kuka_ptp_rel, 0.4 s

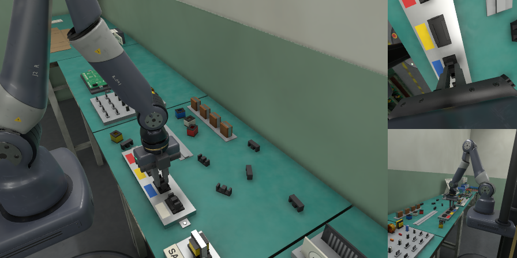R joints 13 35 119 1 26 -103, 355 -66 39, 0 0 -100, 100 0 0, 14. Torso joints 508. Base. Camera 170 -627 618, 38 72 -58, 87 -49 -5

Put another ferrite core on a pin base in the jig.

PTP_REL {A1 -0.07, A2 0.02, A3 -0.03, A4 -0.15, A5 0.03, A6 0.19}
GRIP(23.9)
